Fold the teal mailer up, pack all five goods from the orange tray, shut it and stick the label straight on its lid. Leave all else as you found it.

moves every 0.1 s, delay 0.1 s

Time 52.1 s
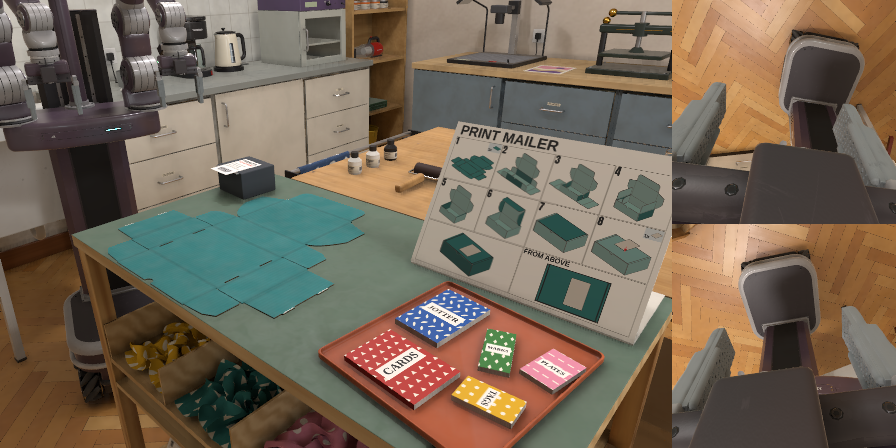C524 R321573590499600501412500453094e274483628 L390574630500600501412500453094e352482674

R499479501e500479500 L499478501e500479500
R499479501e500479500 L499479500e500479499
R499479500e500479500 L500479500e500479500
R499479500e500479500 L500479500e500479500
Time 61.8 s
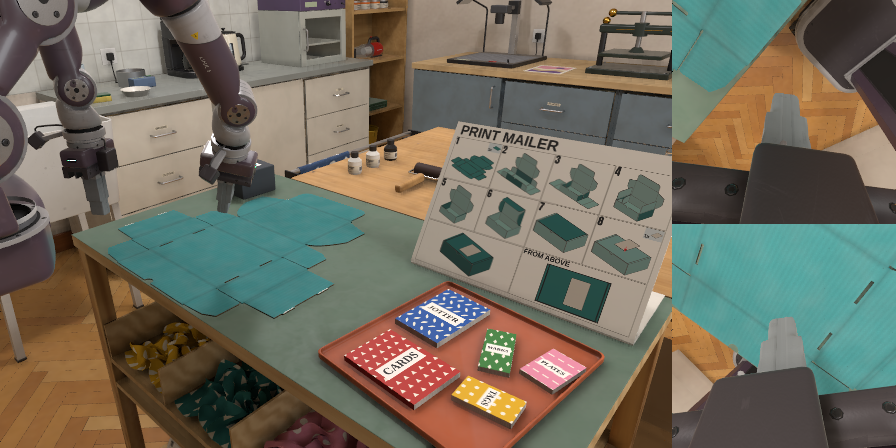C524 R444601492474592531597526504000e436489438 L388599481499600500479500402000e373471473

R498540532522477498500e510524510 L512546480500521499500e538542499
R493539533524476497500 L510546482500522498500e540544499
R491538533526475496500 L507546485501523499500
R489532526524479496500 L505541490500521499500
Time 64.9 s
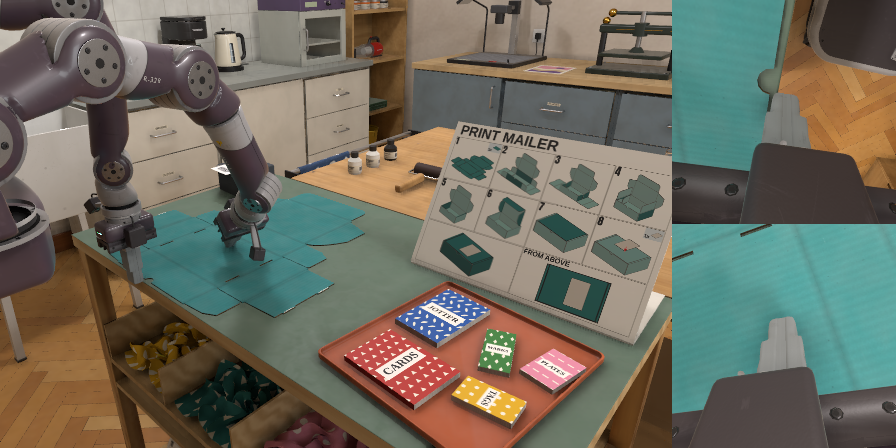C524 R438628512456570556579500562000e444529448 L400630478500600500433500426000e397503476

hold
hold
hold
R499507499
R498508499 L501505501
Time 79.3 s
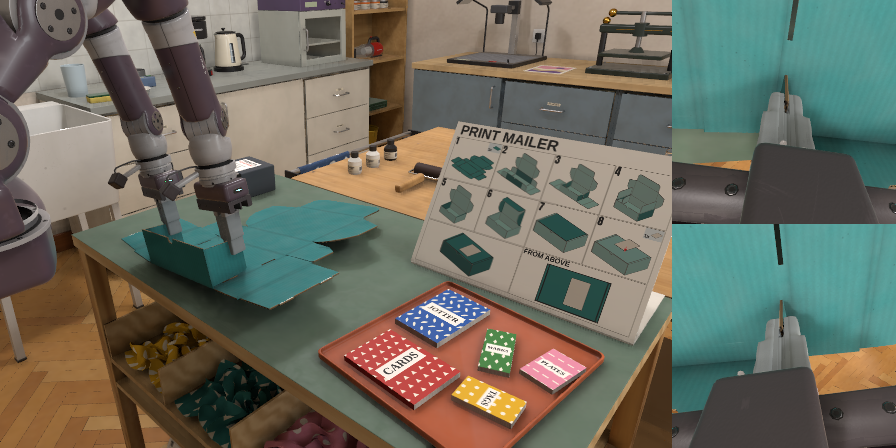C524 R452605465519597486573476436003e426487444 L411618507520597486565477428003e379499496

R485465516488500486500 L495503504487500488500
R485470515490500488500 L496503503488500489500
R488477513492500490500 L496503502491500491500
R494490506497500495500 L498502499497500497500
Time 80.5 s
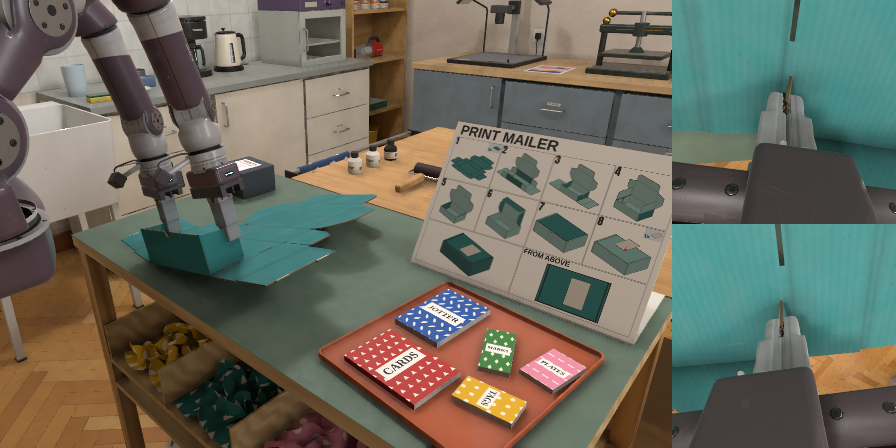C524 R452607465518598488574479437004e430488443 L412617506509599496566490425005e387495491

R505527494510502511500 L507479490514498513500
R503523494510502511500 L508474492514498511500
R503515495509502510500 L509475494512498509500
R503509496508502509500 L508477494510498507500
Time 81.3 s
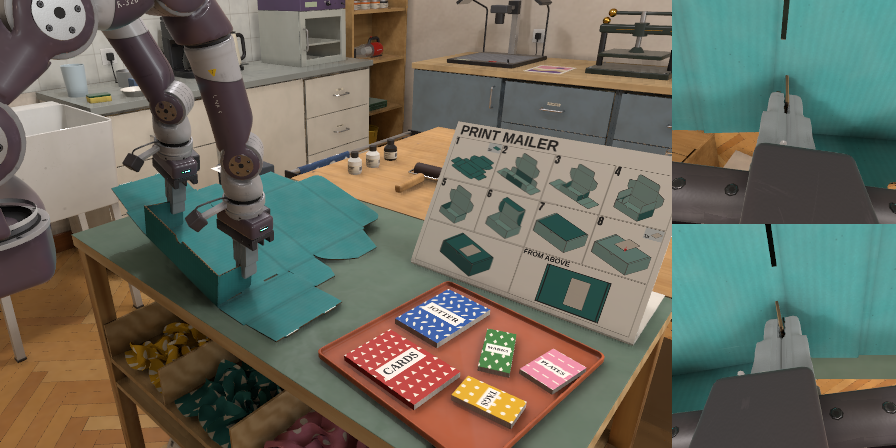C524 R457619461488598517574520436004e448497433 L417601501481596523563530428003e394488473

R503503494514500514500 L515474486512499508500
R502503495511500511500 L513479489510499506500
R500503498506500506500 L506490494
R498502500500500500500 L499503502500499497500
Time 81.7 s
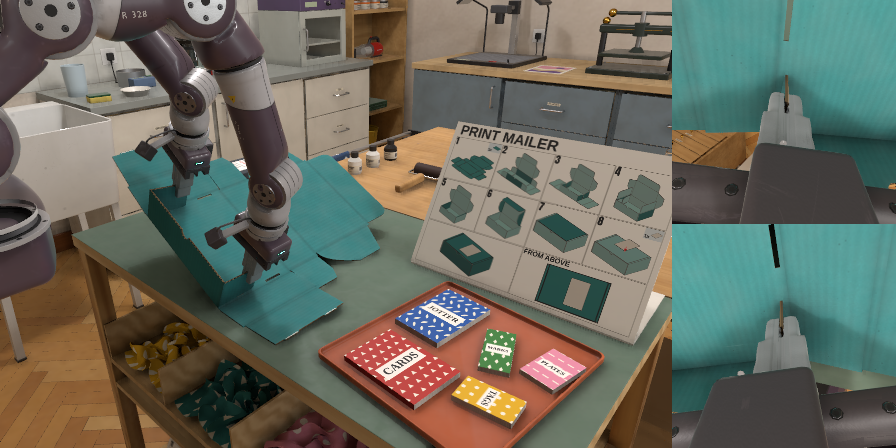C524 R460619458469587537565548442002e458504422 L423590495467587537557550434002e397488463

R495501503494499494500 L493516509495500492500
R493500505491498490500 L489525513492500488500
R492500506489499488500 L487529514490499487500
R492501506488500488500 L488531513489499487500
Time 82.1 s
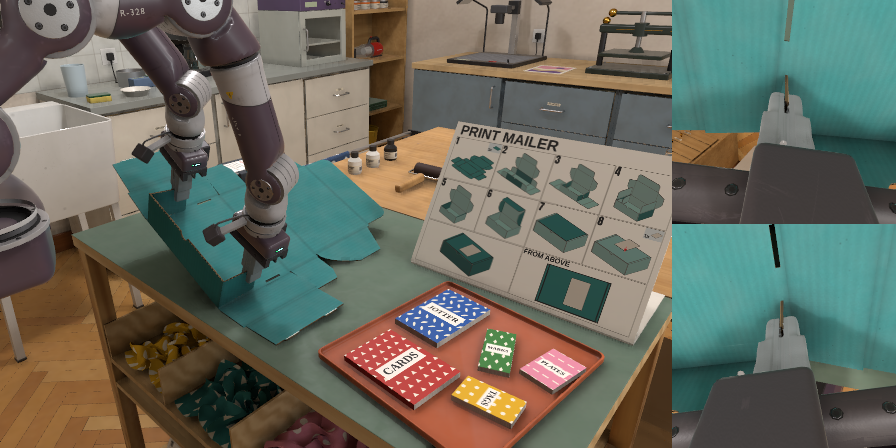C524 R459619459475592530569539439002e454501426 L420596498475592530561539431002e395487468

R492501505488500488500 L489533512489500487500
R492500505489501487500 L490534510488500487500
R493500504490503488500 L490530508489497489500
R496499503492507490500 L490524507491493491500
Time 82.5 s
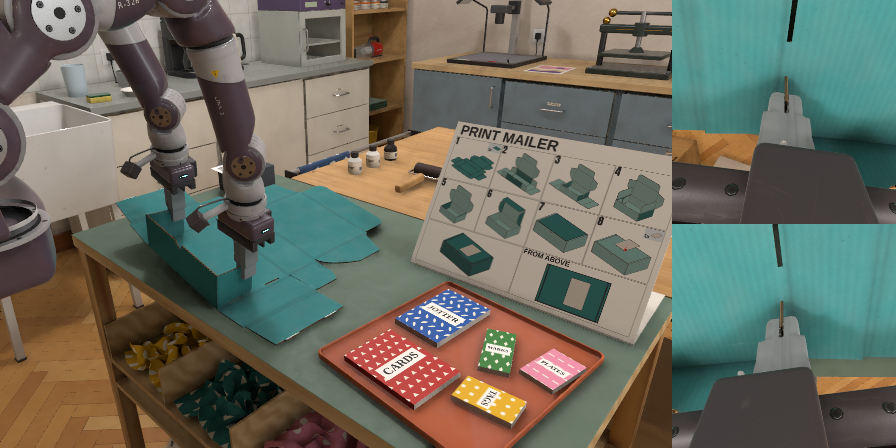C524 R456619460494599510574511434002e445495438 L415611504495599511567511426002e391492483

R499498501495510493500 L490516506494490493500
R501497498498512496500 L491507505497488496500
R500497496499510498540 L493501502498490499540
R500498497500505499540 L497499500499494500540
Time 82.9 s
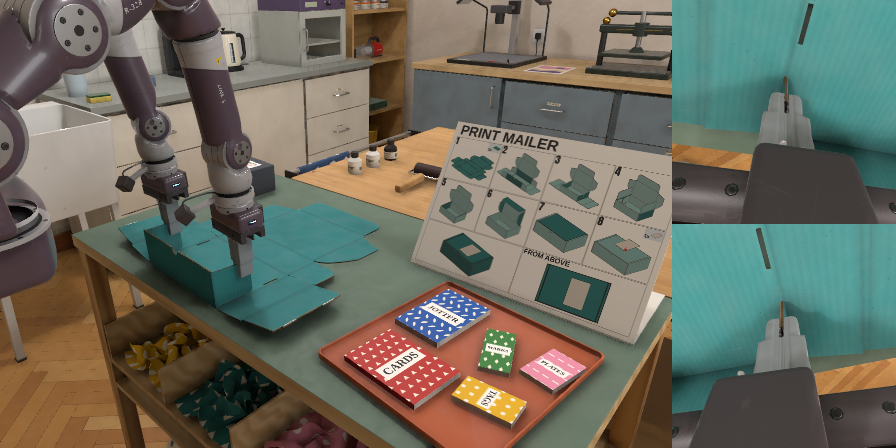C524 R456618460503600503564501423002e442494441 L411617507504600504577500436002e389495489

R500499499500502500540 L499499499499498501540
R500499499500500500512 L499499499500499501515
hold
hold
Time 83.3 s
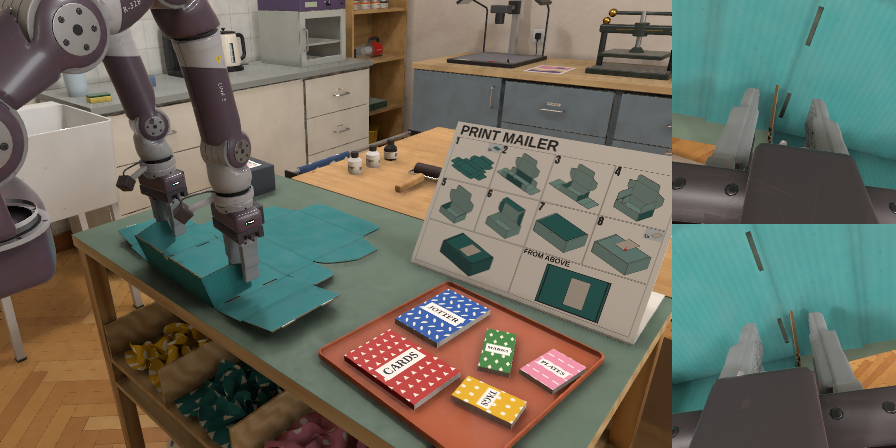C524 R456618460503600502562500422042e442494441 L411617507503600503579500439047e389495489

hold
hold
hold
hold
R501491499 L499491501500501500500
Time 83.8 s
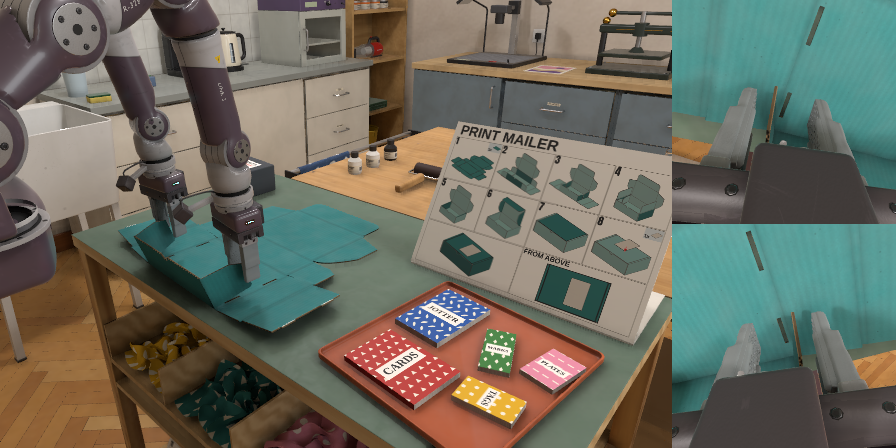C524 R456618460503600503562500422046e442494441 L411617506503600503579500439046e389495489

R505482498500499500500 L499482505
R514474498500498500500 L499475515499502500500
R525474498499498501500 L499474525499503501500
R539484500499497501500 L501484538499503501500
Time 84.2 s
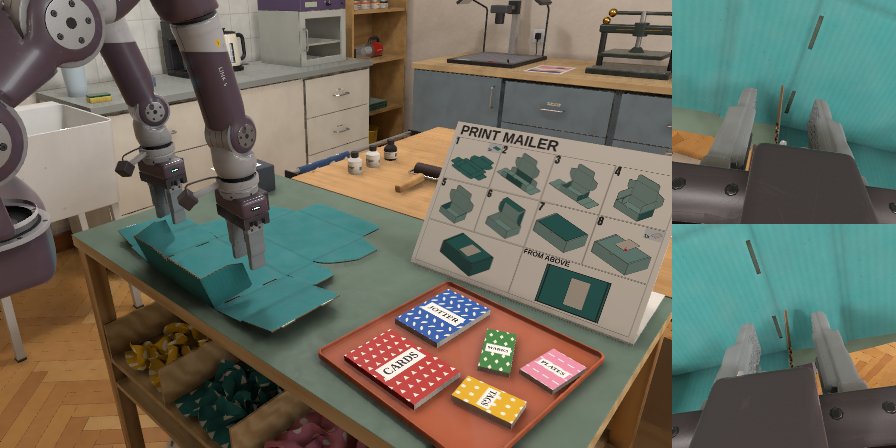C524 R462609459502600502564500423046e443488436 L411608512503600502577499437046e385489491

R550497502499497501500 L503497549499503501500
R554509504498497500500 L505510554499504501500
R553517505499497500460 L506518553500504501460
R546527507499497500460 L508527545500504501460
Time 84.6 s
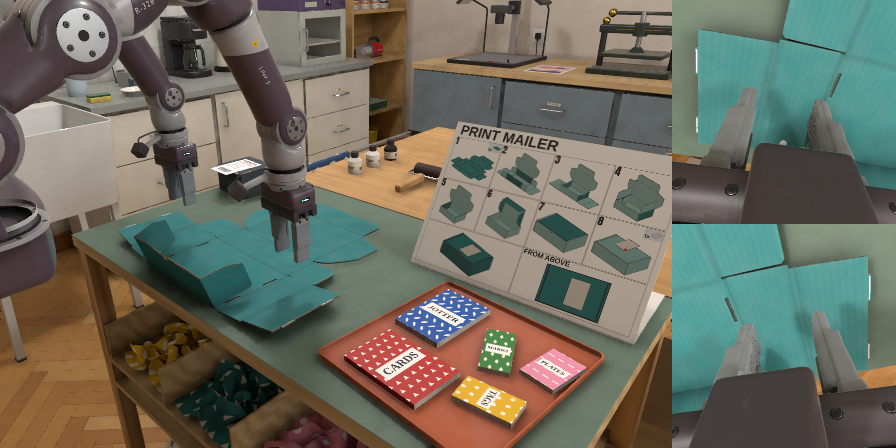C524 R481610461501600501567500426046e451493433 L412610531501600500574499433046e383495499

R537535508499497500461 L509534536501503501460
R526538509499497499500 L510538525501503500489
R515535508500498499500 L508535515501502500500
R507526505 L505526507
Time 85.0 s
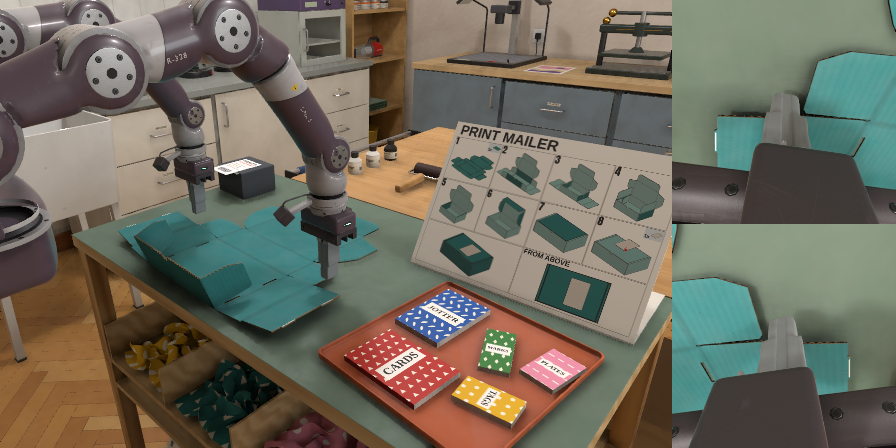C524 R496626465499600499571500429000e461516435 L417626545500600499571500430000e386517509

R502516502 L502516502
R500508500 L500508499
R499505499 L500504499
R499502500 L500502500
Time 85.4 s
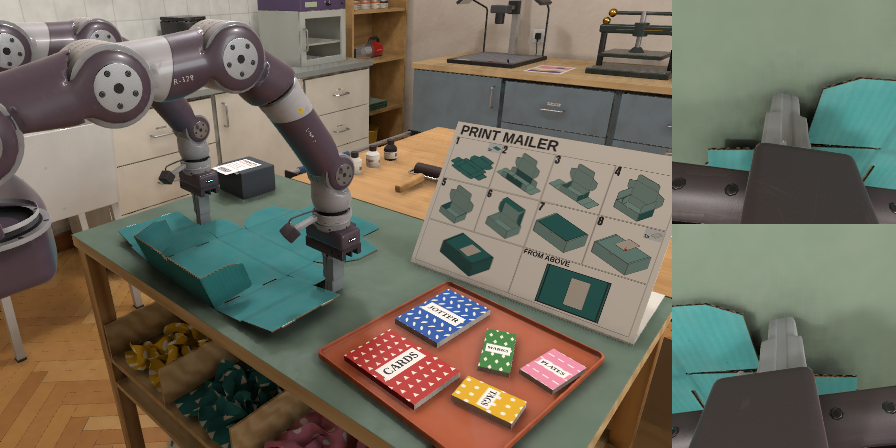C524 R496631466500600500571500429000e462520436 L417630546500600500571500430000e386522510

hold
hold
R498501501 L501501498
R496500502 L502501497
R493499505 L504500494
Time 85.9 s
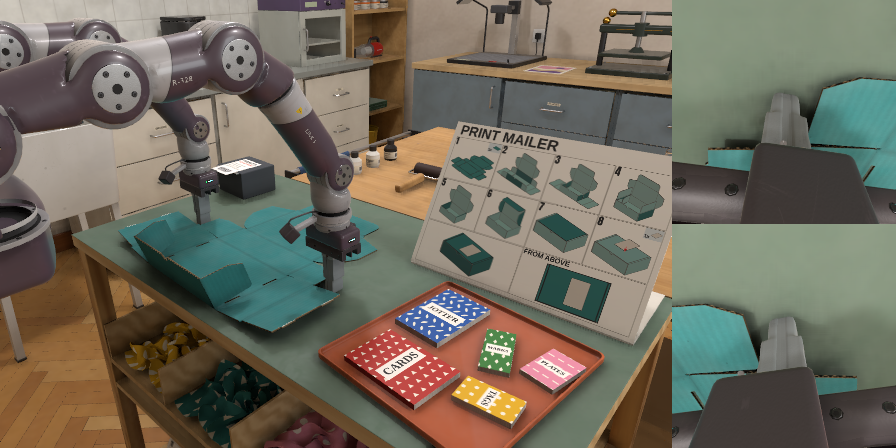C524 R496631466500600500571500429000e462520436 L417630546500600500571500430000e386522509

R491498506 L506499492
R492497506501500501500 L506498491499501499500
R493496504502500502500 L506497493498501498500
R494494503506500506500 L504494494494500494500
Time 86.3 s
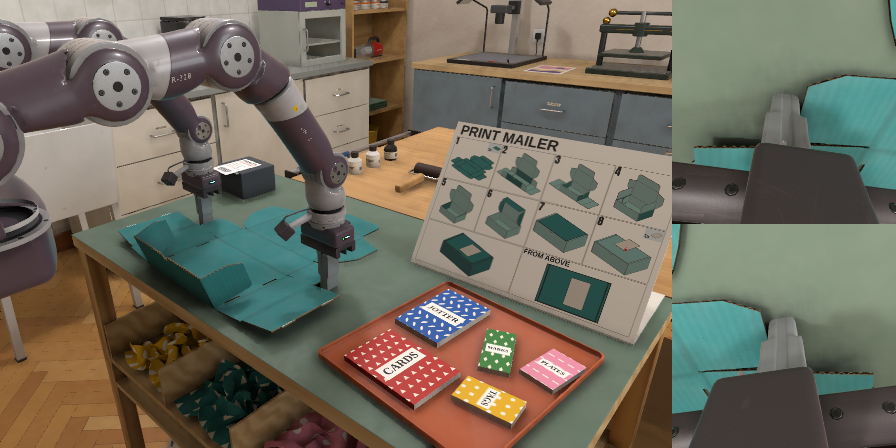C524 R494631469500600500571500429000e460520438 L419630544500600500571500429000e388522508

R493491504510499510500 L504490494490500490500
R491487506511499512500 L506487492489500488500
R489484509510500511500 L509484489490500489500
R484482513507500506500 L513482485493500494500
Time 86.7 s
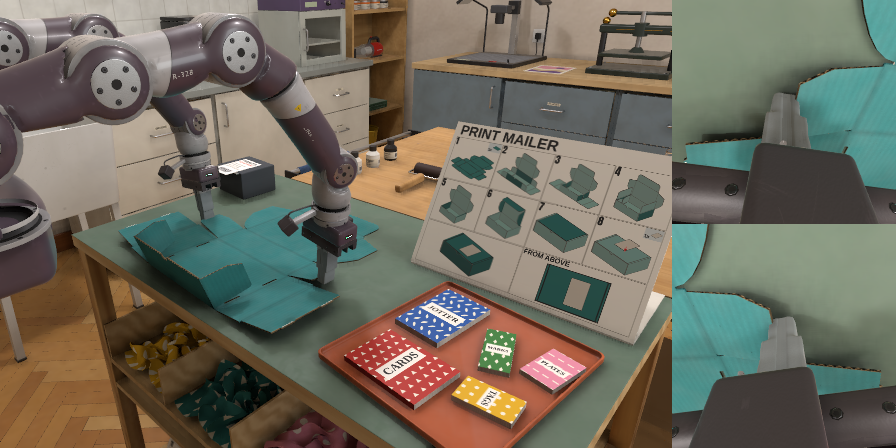C524 R492626470487598513569519430000e464516433 L422625542514598487569481431000e383518511

R480483517501499501500 L517482481498500499500
R476485522494499496500 L521485476505500505500
R478485523490500490500 L522485478510500510500
R477488522489500489500 L522488476511500511500
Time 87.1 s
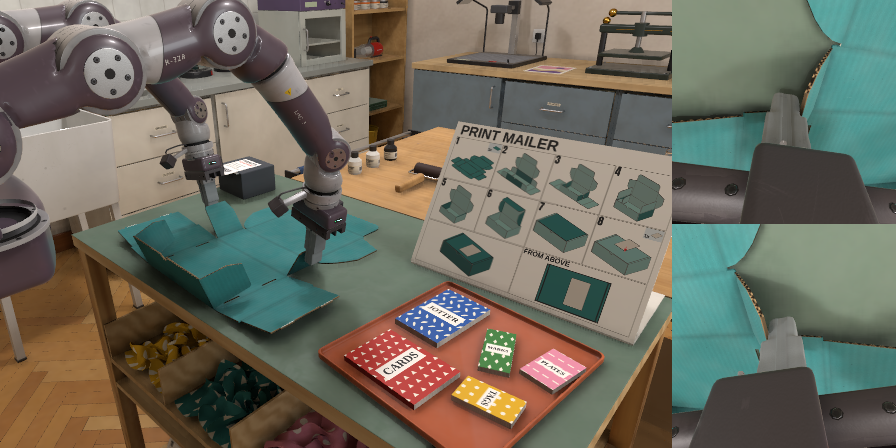C524 R485619478488599511570516430000e456509439 L429618534512599489570484430000e389511504

R476495522490500490500 L521495475510500510500
R476504522494500494500 L521504476506500506500
R478512521 L521512478
R482518517 L517518482
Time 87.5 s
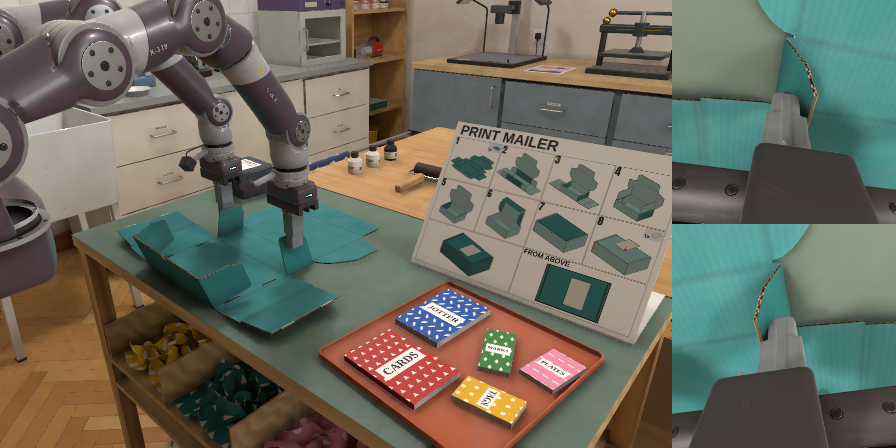C524 R475618487500600500571500429000e446512448 L438618525500600500571500429000e398514494

R486521513 L513521485
R490518508 L508518490
R494512504 L504512494
R497506502 L501505497
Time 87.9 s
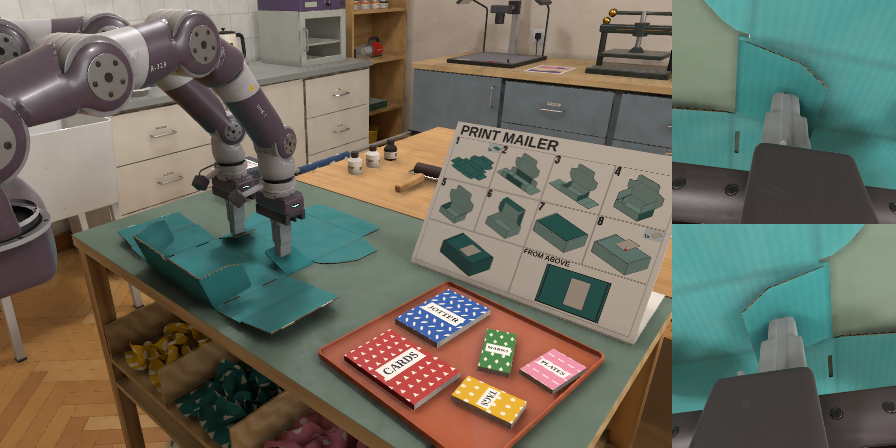C524 R470626492500600500571500429000e444519451 L443626520500600500571500429000e401521492

hold
L499500499
R499499499
hold
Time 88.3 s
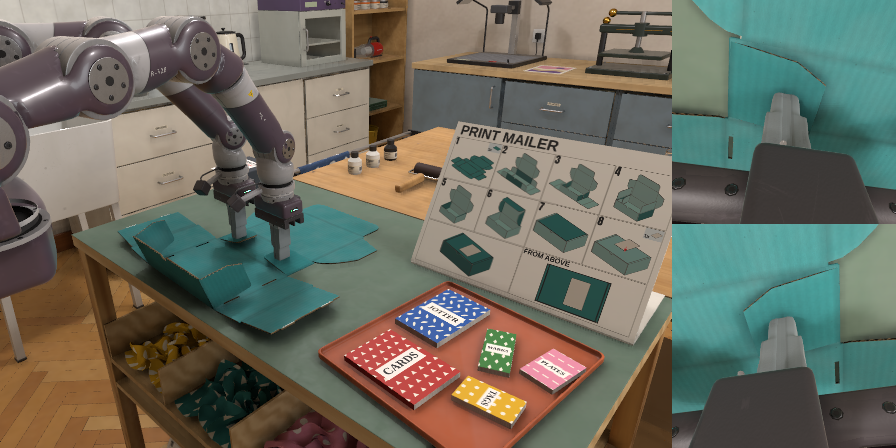C524 R470628492500600500571500429000e444519451 L443627520500600500571500429000e401521492

L499498500
R501495497 L497494502
R504489493 L494489504
R509481488 L489482509
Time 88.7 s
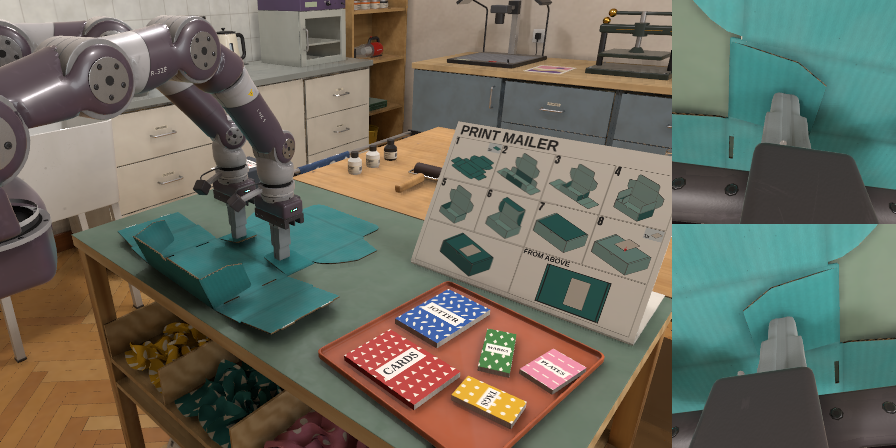C524 R470626492500600500571500429000e445517450 L443625520500600500571500429000e400519493

R514476483 L484476514
R519474478 L478474519
R523476473 L473476523
R525479467501500501500 L467480525499500500500
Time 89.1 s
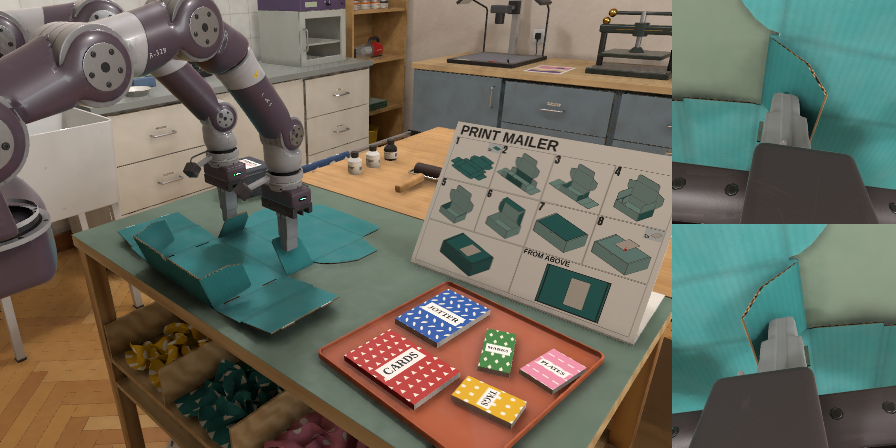C524 R477617484500600500571500429000e449508444 L436616527501600500571499429000e394509497

R525483460 L460483524499500499500
R521488453501500502500 L454487521498500498500
R516491449502500502500 L450490517498500498500
R511495446502500502500 L446496512498500498500
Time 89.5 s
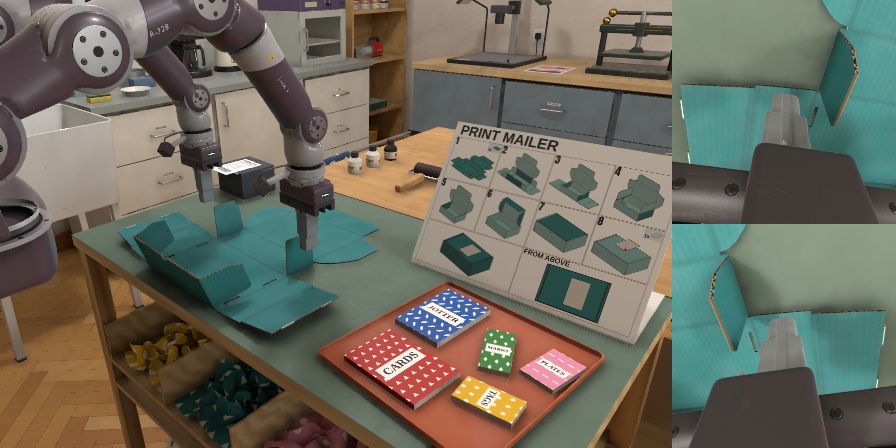C524 R487611467497600503571504429000e456499432 L419610536503600497571496429000e383501504

R507499445502500502500 L445500508498500498500
R504506446502500503500 L446506504498500499500
R502514448502500503500 L448513502497500499500
R500523456501500503500 L456523501497500498500
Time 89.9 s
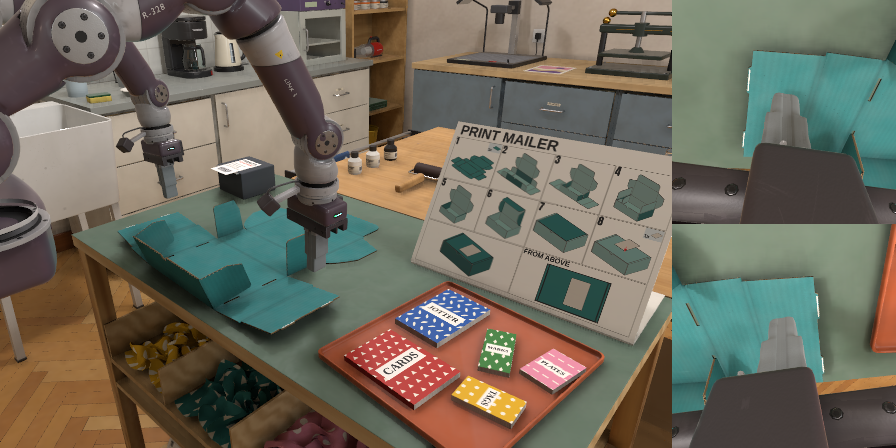C524 R489611448494600507570509430000e461495423 L399611539506600495570492430000e373497508

R499529466501500502500 L467530500498500498500
R499531479501500501500 L479531499499500499500
R499528489501500501500 L489527499499500500500
R499520496 L496520499
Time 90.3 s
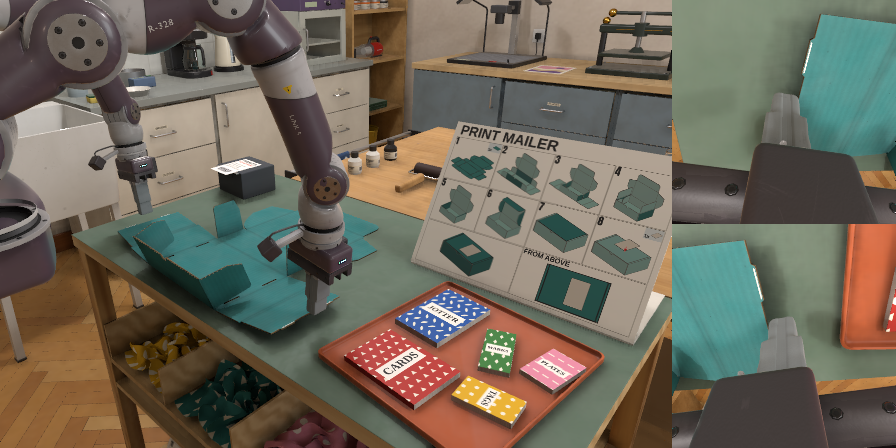C524 R489622434491599509570513430000e468502415 L385622539509599491570487430000e366503515

R499512499 L498512499
R499505499 L499505499
R499501499
hold
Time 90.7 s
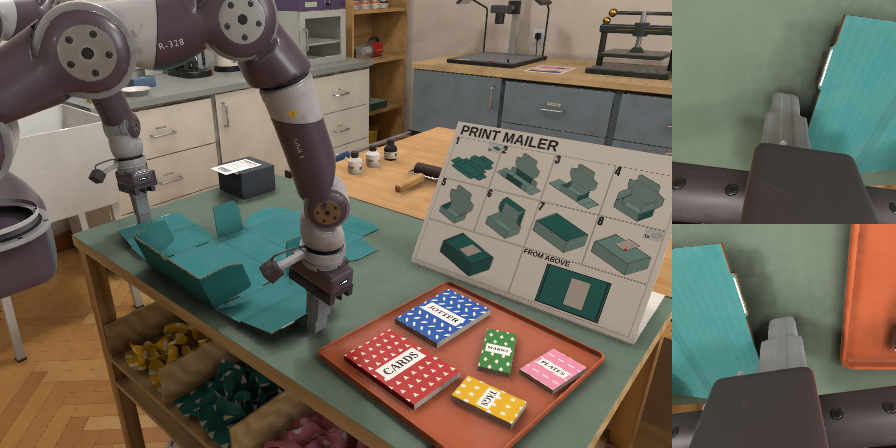C524 R489629433490599509570513430000e470507415 L384628539509599490570487430000e366509516

hold
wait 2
R500499500
hold
hold
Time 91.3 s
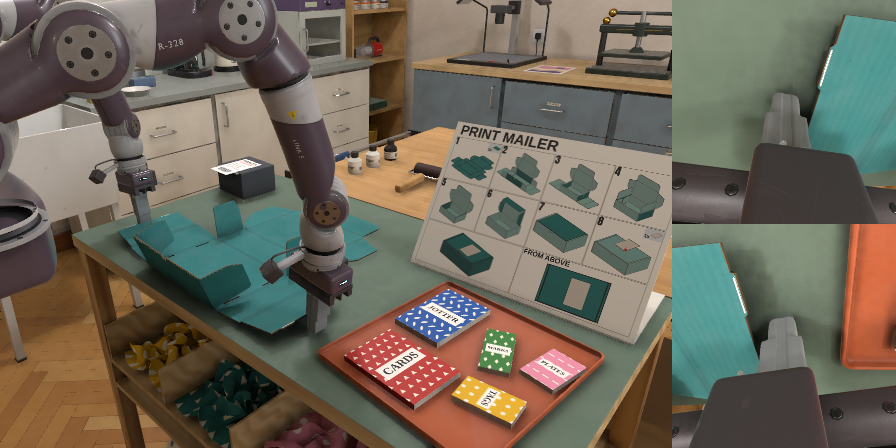C524 R489629433490599509570513430000e470507415 L384628539509599490570487430000e366509516

hold
R498499502 L501499498
R495499504 L503499496500500499500
R493497506501500501500 L505497493499500498500
R492494507503500502500 L506494492498500497500
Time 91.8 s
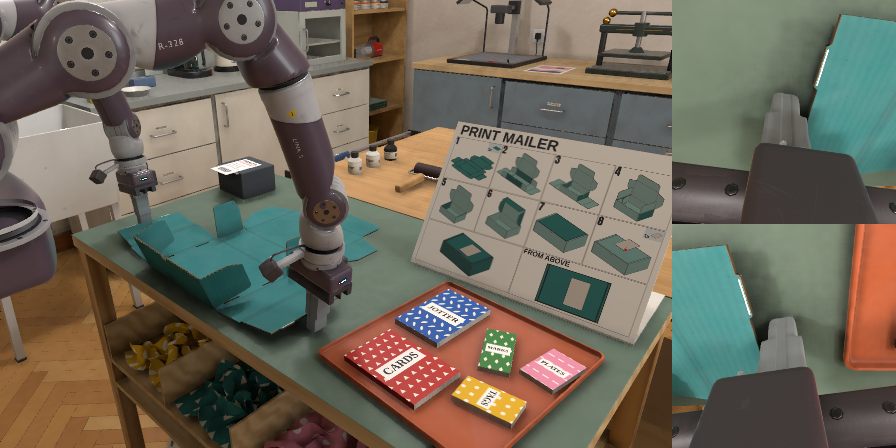C524 R489629434490599509570513430000e470507416 L385628538509599490570486430000e366508516

R491489508506500505500 L507488492495500495500
R491483507508500508500 L507483491492500493500
R488477509508499509500 L509477488491500492500
R485474512507499508500 L512474485492500493500
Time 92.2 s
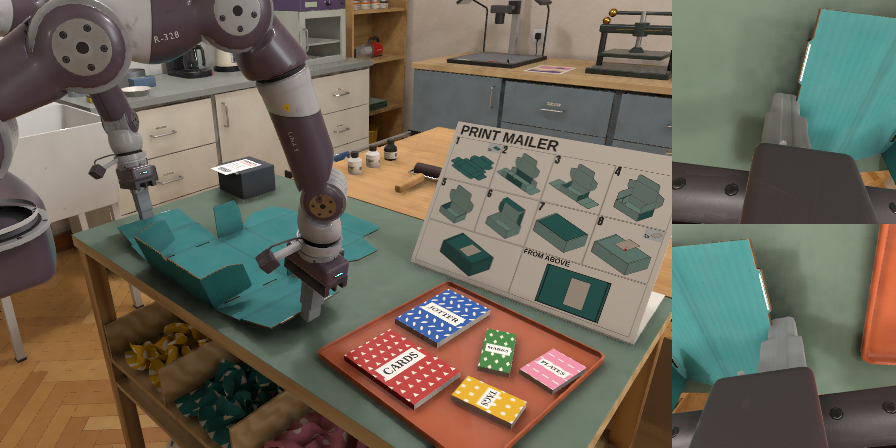C524 R486624437485597516569522431000e469504415 L387623536516597484569478431000e365506515

R481471516 L516471481495500495500
R478468519 L520468478498500498500
R475467522497499498500 L523468476503500503500
R473469525494500494500 L525468474507500507500
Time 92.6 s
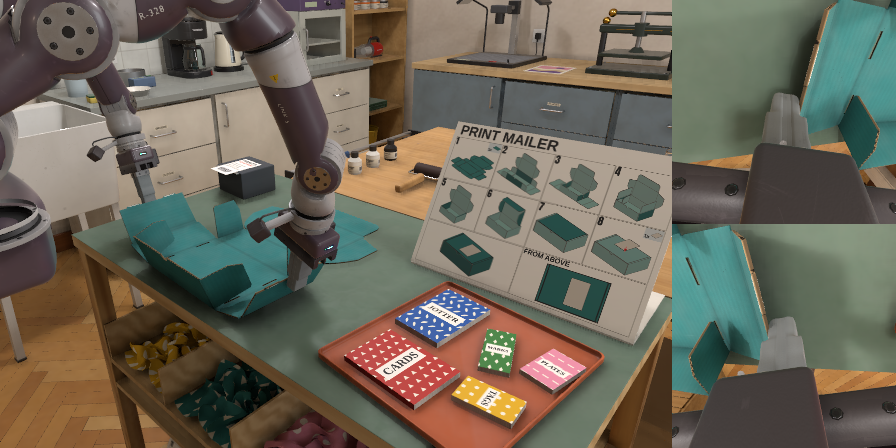C524 R480612443478595522567531433000e464495415 L394611529522595478567469433000e365497511

R471471527489500490500 L526471471510500511500
R469474528486500487500 L528474469512500513500
R469479530488500488500 L529480469511500512500
R470485530492500491500 L529485470509500508500
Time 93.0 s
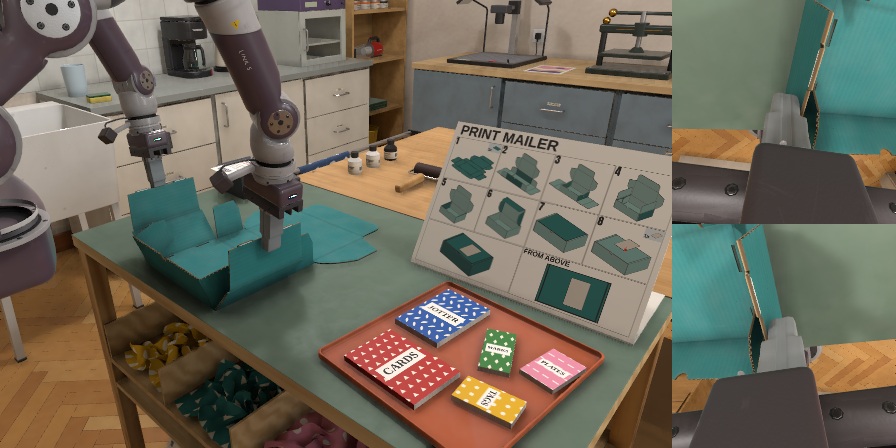C524 R467599455494600506570508429000e443481428 L406598517506600494571492430000e377482491

R476492524 L524491475505500504500
R483496516499500499500 L517496482
L507499492
R501499498 L497499501
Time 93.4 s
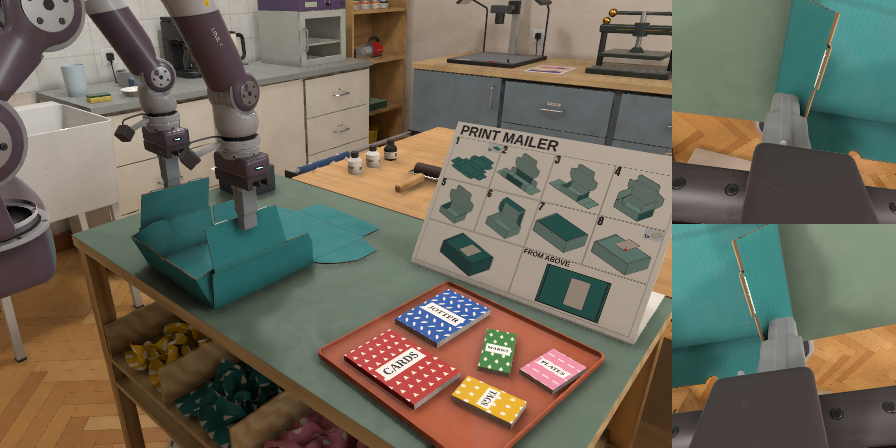C524 R459596463500600500571500429000e437480432 L414596509500600501571501430000e382481484

R513500486 L486500513
R522502477 L477502522
R529507469500500500500 L470507530
R533511465 L466511534
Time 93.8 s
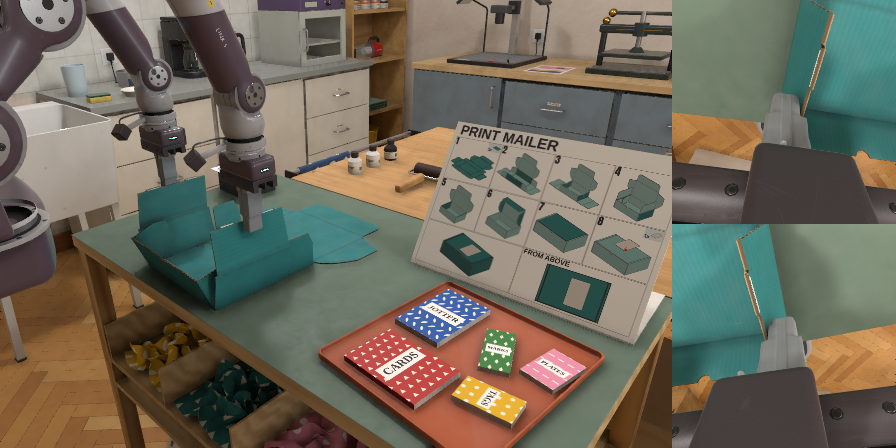C524 R465597458500600501571501429000e442480428 L408596515500600500571500430000e378482490

R534509465 L465509534
R531503468 L468503530
R523498474499500499500 L475497523
R514495482 L483494515
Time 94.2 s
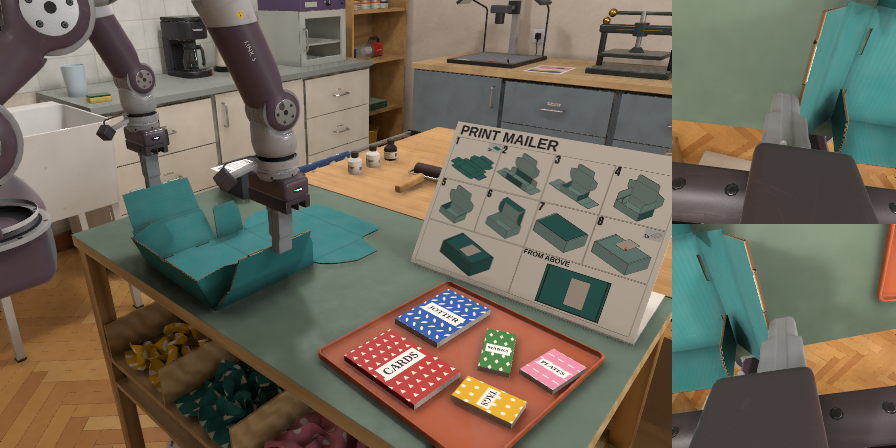C524 R478600444499600501571501429000e451482421 L395599528501600499571499430000e371484498

R507495491 L491495508
hold
R500499499
hold
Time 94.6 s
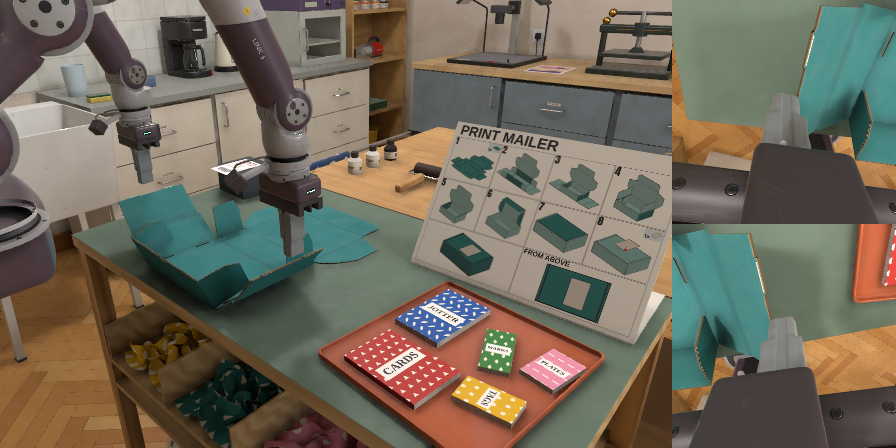C524 R481599441500600500571500429000e451482420 L392598531500600500571499430000e369483499

R499499499500499500500 L500499499
R499497502500493500500 L503495495499500499500
R499495507500485500500 L509491490497500496500
R499493517500474500500 L518488481494500494500
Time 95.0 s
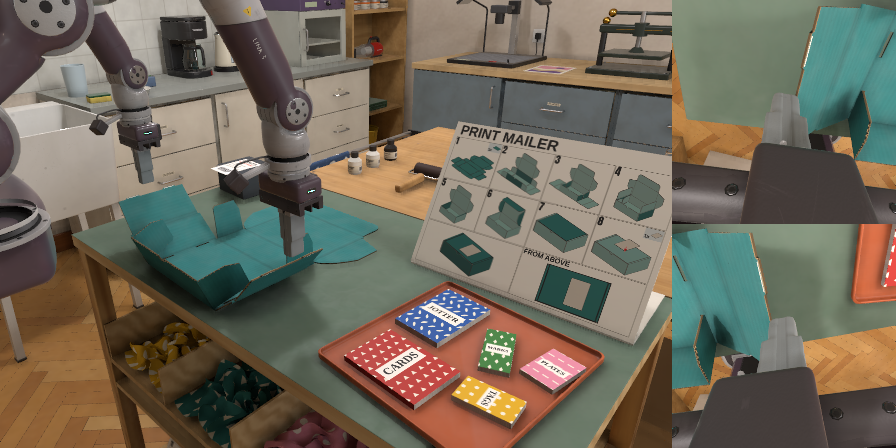C524 R481598442500600500573500432000e451482420 L393598530501600499571499430000e369483498

R498492528500464500500 L527488473492500493500
R498494540500459500500 L534491466492500493500
R498497548500458500500 L537496463493500493500
R498502552500458500500 L538503461494500493500
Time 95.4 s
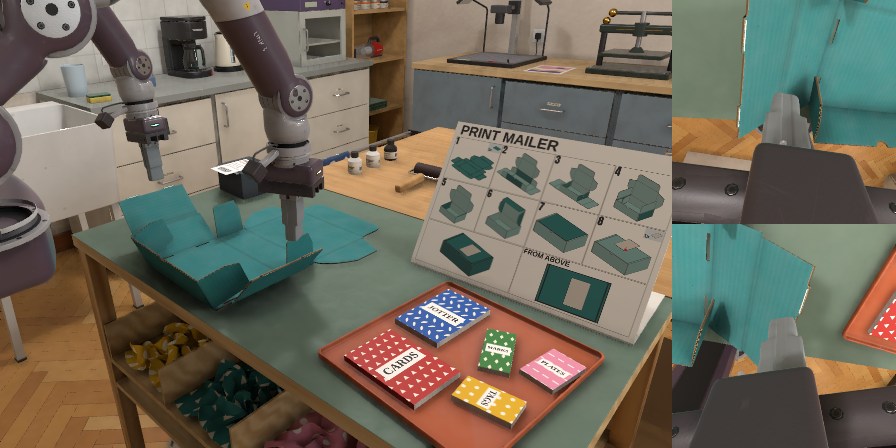C524 R481596453500600500596500473000e449483425 L403593520509599490570486430000e372480494

R498507552500459499540 L538507461494500494500
R497514549501458499540 L538512461494500494500
R497520543501457500540 L537516462494500494500
R498523531501463500540 L535521463495500494500
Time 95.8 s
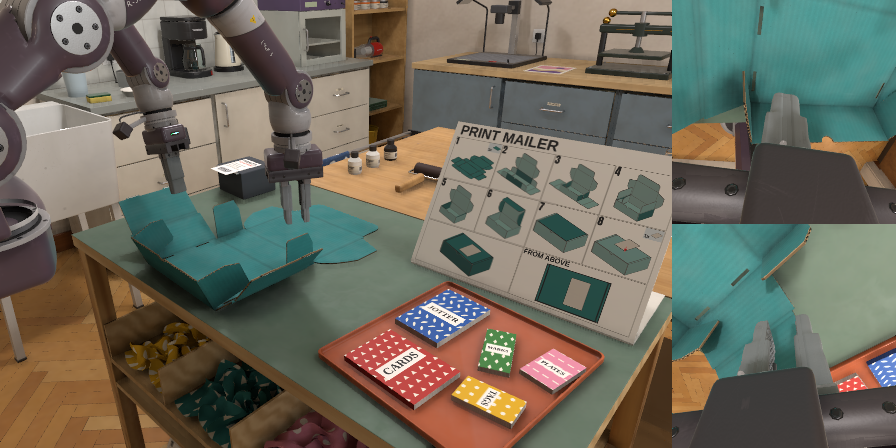C524 R480599474500600499594500533036e447493437 L420596505517597483569476432000e380483489

R499523519501471500540 L534524465495500494500
R500517509501483499520 L532529467495500495500
R500509502501493499500 L528534470495500495500
R499503500 L524536474495500495500
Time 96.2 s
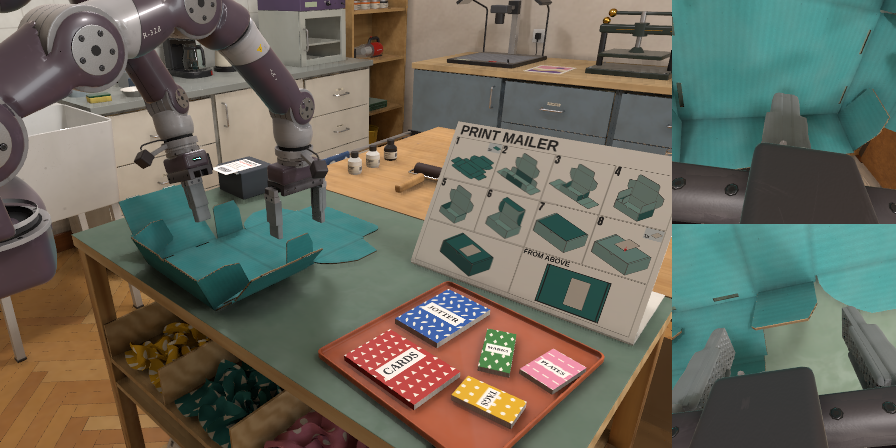C524 R480608484500600499571501570094e448504443 L436608489524594475567466434000e392496484

L520536478496500495500
R499499500500500500500 L514528484497500496500
L508519490498500497500
L503509496
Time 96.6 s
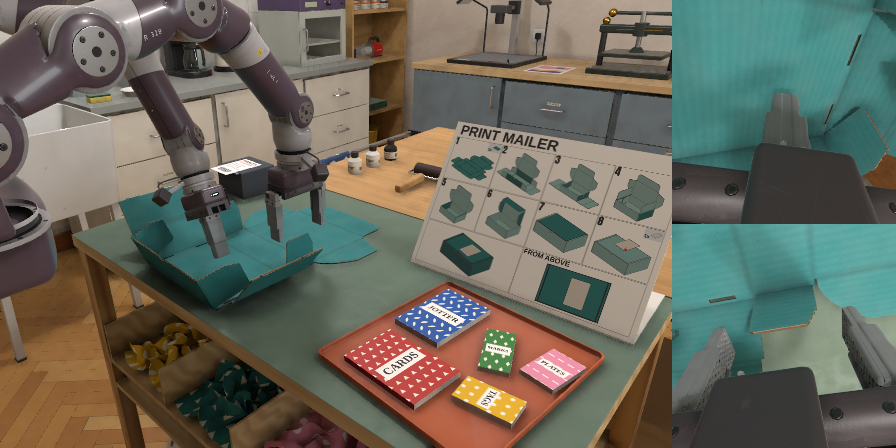C524 R480609484500600500570500571094e448504443 L443621482528591471565460436000e397507483

R499499499 L500503498
hold
hold
R499503499 L499502500
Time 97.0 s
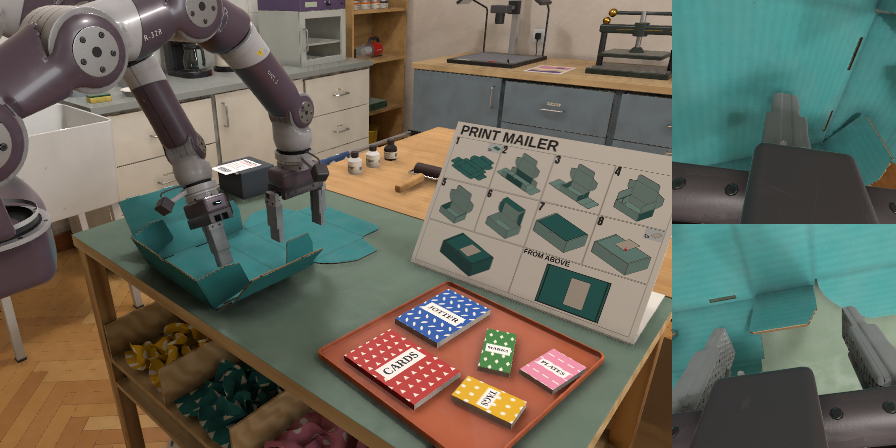C524 R480609484500600500570500571094e448505443 L444623481529591470564458436000e398510483

R499507499 L499506500
R498514499 L499509500
R497519498 L499511500
R495520496 L499511500
